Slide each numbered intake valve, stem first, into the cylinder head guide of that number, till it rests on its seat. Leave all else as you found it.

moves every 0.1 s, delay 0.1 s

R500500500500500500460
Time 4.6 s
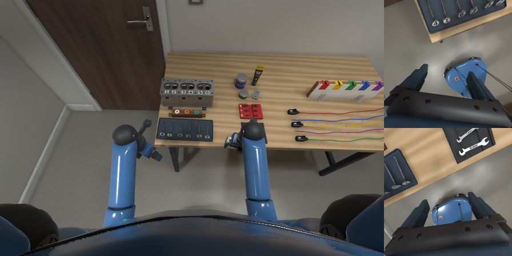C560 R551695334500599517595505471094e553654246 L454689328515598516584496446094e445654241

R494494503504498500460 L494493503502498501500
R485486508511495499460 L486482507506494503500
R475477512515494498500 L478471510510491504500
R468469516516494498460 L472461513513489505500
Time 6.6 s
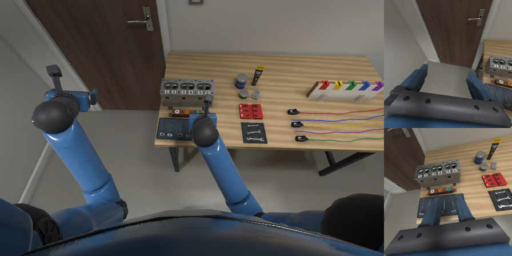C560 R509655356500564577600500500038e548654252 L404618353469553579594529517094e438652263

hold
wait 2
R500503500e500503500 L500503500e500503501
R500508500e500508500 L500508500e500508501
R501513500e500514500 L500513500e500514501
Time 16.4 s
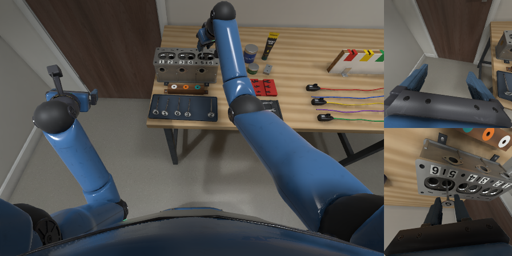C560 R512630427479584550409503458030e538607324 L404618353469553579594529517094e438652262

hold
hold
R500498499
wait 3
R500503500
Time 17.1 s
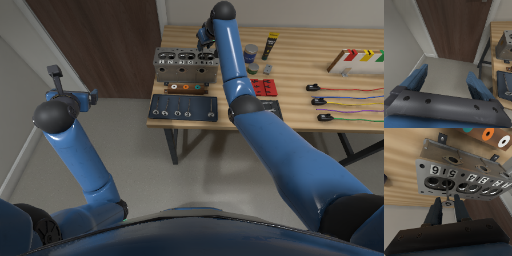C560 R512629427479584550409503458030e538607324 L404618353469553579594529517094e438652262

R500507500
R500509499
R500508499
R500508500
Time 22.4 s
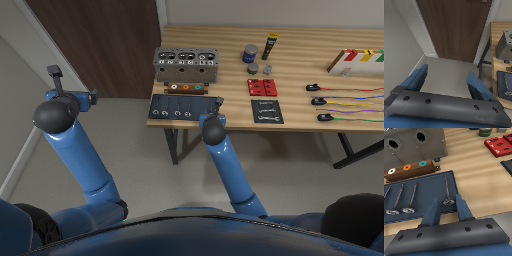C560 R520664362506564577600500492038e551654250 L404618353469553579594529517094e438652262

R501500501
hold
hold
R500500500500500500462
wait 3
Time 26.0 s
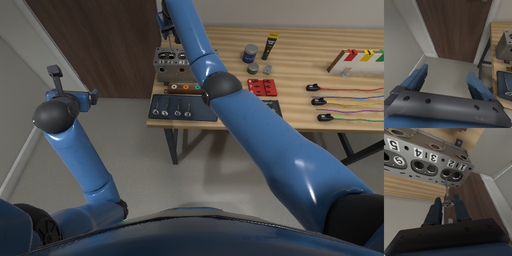C560 R476615426480584550410504457030e518588326 L404618353469553579594529517094e438652262

hold
hold
hold
R501501500500500500500
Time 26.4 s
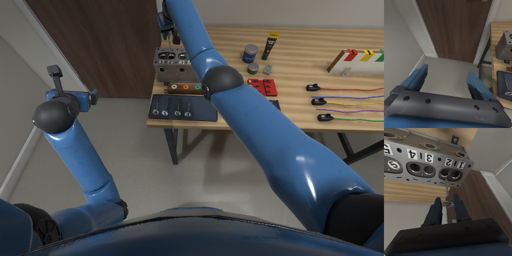C560 R476617428479585549408500461030e518585327 L404618353469553579594529517094e438652263

R501503500
R500517500
R500529500500500499500
R500526500
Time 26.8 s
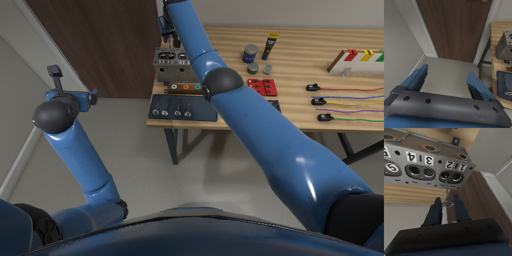C560 R476622428480585549408500461030e519586327 L404618353469553579594529517094e438652263

R500514500
R500506499
hold
R500499500
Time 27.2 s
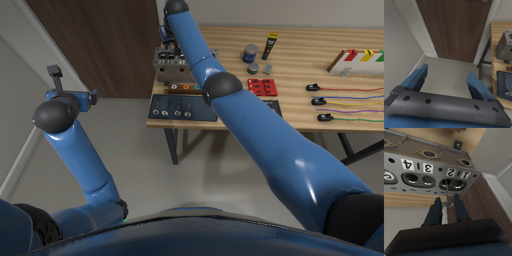C560 R476628428480585549408501461030e519589326 L404618353469553579594529517094e438652262

hold
hold
R500500500
R500501500
R500502500
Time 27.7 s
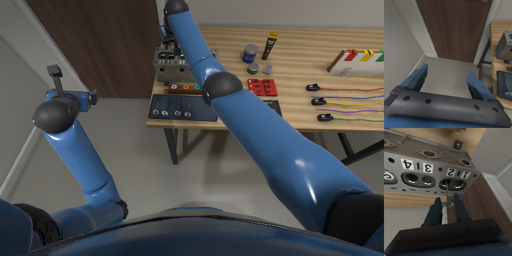C560 R476628428480585549408501461030e519588326 L404618353469553579594529517094e438652262

R500503500
R501503500
R501503499
hold
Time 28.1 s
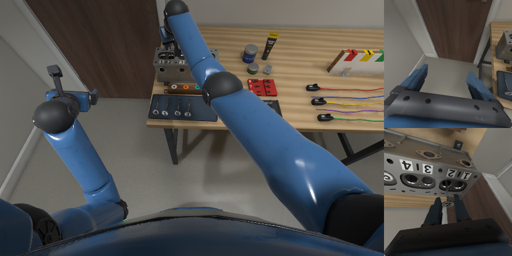C560 R476629428480585549408501461030e519588326 L404618353469553579594529517094e438652263

hold
R500499500
R500499500501500499500
hold
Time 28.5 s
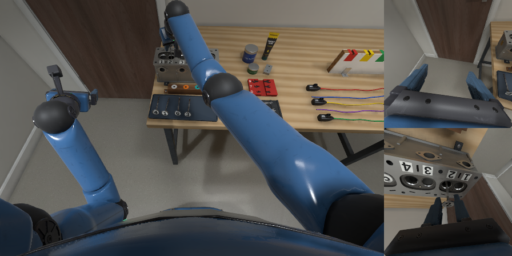C560 R476630428480585549408501461030e519589326 L404618353469553579594529517094e438652262

hold
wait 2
R501499501
hold
hold
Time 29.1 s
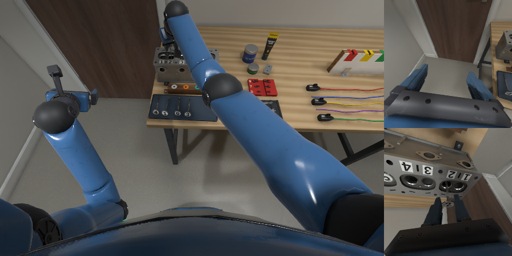C560 R476630428480585549408501461030e519589326 L404618353469553579594529517094e438652263

hold
R501503500
R501507500
R501509500
R501510500
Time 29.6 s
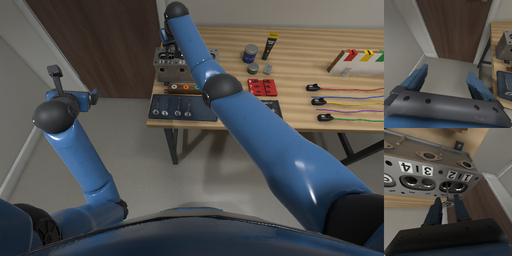C560 R476631428480584550408502461030e519590326 L404618353469553579594529517094e438652263

R501512500
R501516500
R501520500
R501523500
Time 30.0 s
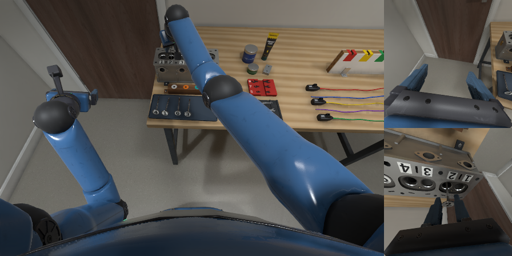C560 R476632429480583552408502461030e519591327 L404618353469553579594529517094e438652264

R502527499
R502530499
R502529499
hold
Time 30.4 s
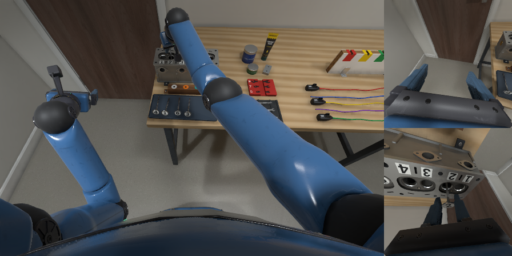C560 R475633430479582554408502461031e519592327 L404618354469553579594529517094e438652264

hold
R502522499496500498504
R502517499497500499500
R501511500498500499500
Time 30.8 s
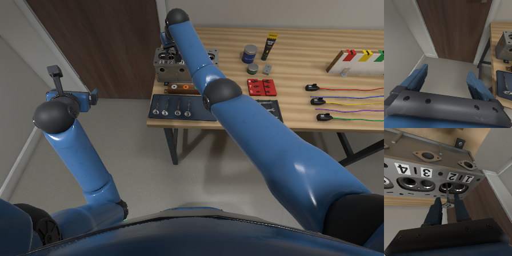C560 R476633430479581554408502461030e519593326 L404618354469553579594529517094e438652264

R501505500499500499500
R501499500501500500500
R501494500502500500500
R501493500
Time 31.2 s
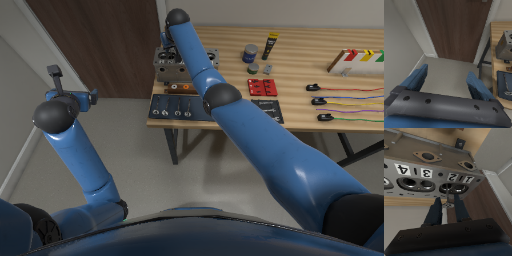C560 R476633428479581554408502461031e520596324 L404618353469553579594529517094e438652263

hold
hold
R500494500
R499493500
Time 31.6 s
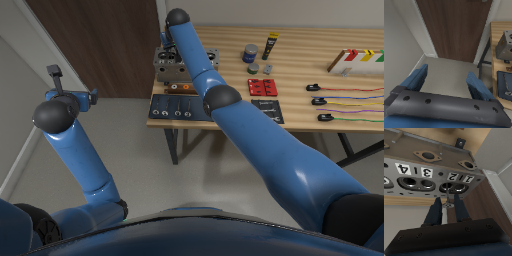C560 R476632428479581555408502461031e520597323 L404618353469553579594529517094e438652262

hold
R499491499
R499490499
R500489500
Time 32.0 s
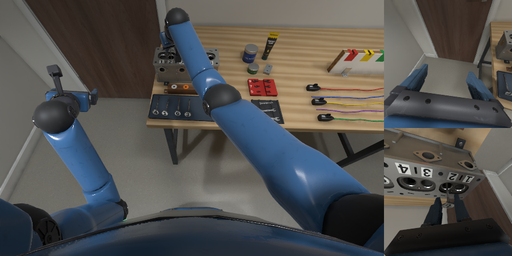C560 R476632428480582554408503461031e519596323 L404618353469553579594529517094e438652262

R500487500
R501485500
hold
hold
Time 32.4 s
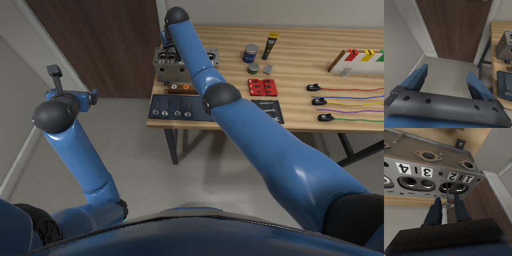C560 R476632427480582553408503461031e519595323 L404618353469553579594529517094e438652262

hold
R500490500503500500500
R500494499503498499500
R500495499503496498500
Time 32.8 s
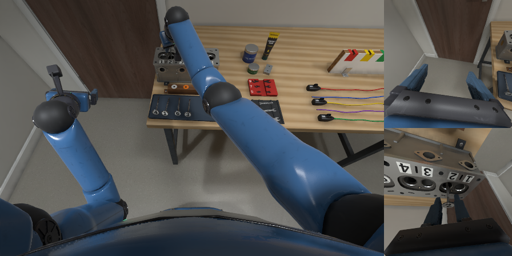C560 R476632428480582553408504460031e519595323 L404618353469553579594529517094e438652262

R500496499502494498500
R500502497501494498500
R500504497501494499500
R501503498501497500500
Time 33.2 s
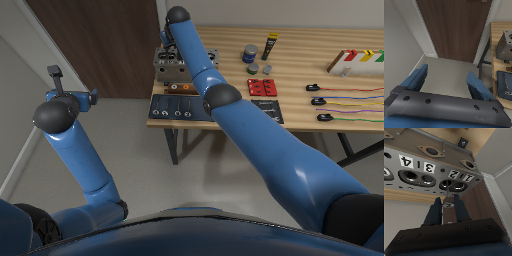C560 R475630428477581555412507453031e520596324 L404618353469553579594529517094e438652263

R502501498500501501500
R502499499500504501500
R501499500499506501500
R500499501498507500500
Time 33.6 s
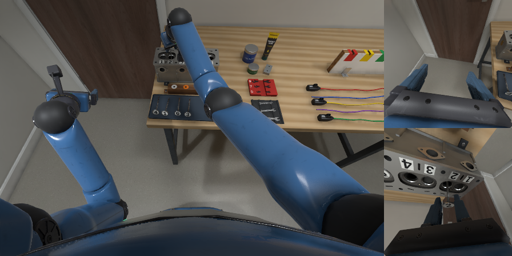C560 R476631428477580555411505455031e520599323 L404618353469553579594529517094e438652262

R500499501498506500500
hold
R501500500499501500500
hold
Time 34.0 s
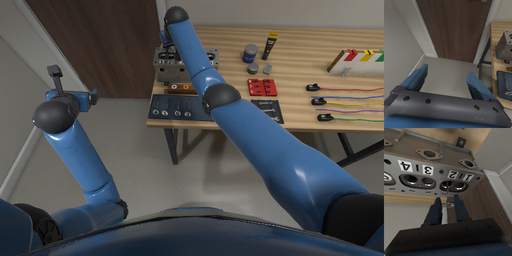C560 R476631428481581555408504461031e519596324 L404618353469553579594529517094e438652262

hold
R500499500
hold
hold
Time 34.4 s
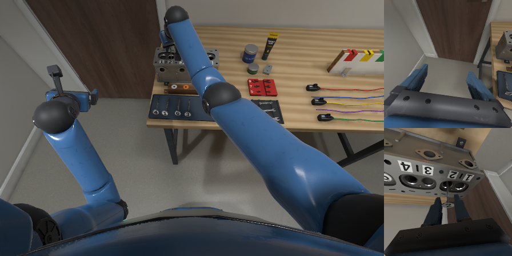C560 R476631428481582554408504461031e519595324 L404618353469553579594529517094e438652262

R499499499501500499500
hold
hold
R500500500
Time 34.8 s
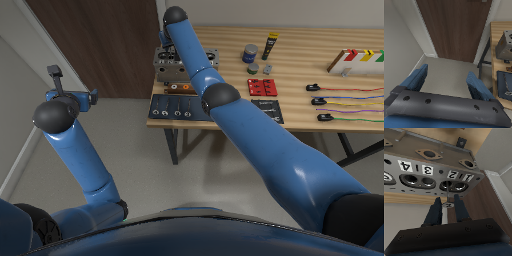C560 R476631428482581555408505461031e519595324 L404618353469553579594529517094e438652263

hold
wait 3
R499499499
hold
hold
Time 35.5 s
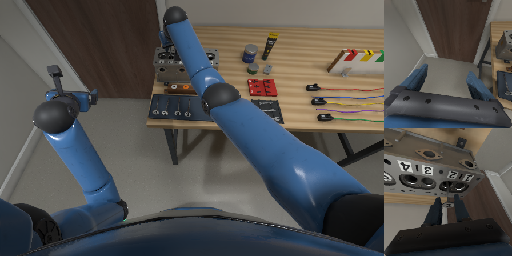C560 R476631428482581555408506461031e518595324 L404618353469553579594529517094e438652262

R499502499
R500505500
R500507500
R500506500
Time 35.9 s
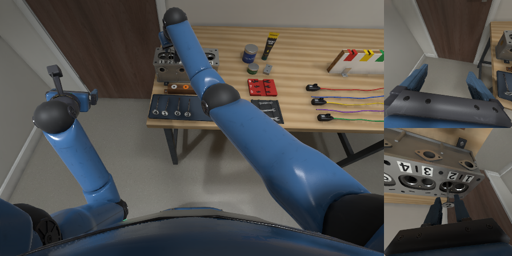C560 R476632428482581555408506461031e518596324 L404618353469553579594529517094e438652263

R500505499
hold
hold
R500505500
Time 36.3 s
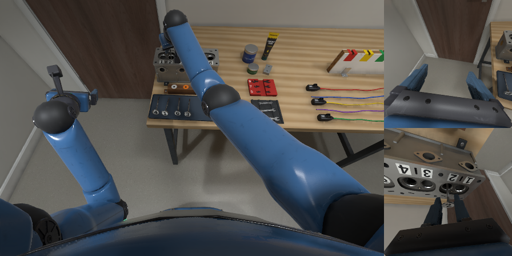C560 R476633428481581556408505461031e518596324 L404618353469553579594529517094e438652263

R500508500
R500510500
R500512500
hold
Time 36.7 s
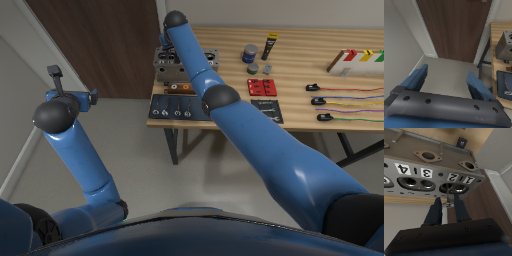C560 R475633429481580556408505461031e518596324 L404618353469553579594529517094e438652263

hold
R501512500498499499500
R501512500498498499500
R502512500497497499500
